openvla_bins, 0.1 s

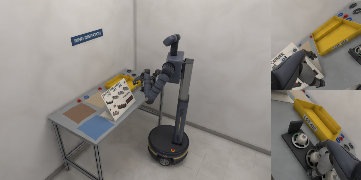R 175 -59 2475, 0 86 51, -98 -10 18, 80, tips 15 -1 125, 24 94 126, 7 95 126, -10 40 65, -22 39 57. L 34 -55 2163, 0 86 51, 89 24 -40, 82, tips 15 2 125, 23 -95 126, 6 -96 126, -10 -41 66, -22 -40 59. Base. Camera 1246, 0 -86 -51

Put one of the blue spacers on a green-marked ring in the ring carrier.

128 126 127 128 128 128 213 128 128 128 128 128 128 128 128 128 128 128 128 129 128 129 128 128 128 128 128 128 218 128 128 128 128 128 128 128 128 128 128 128 128 128 128 128 128 128 128
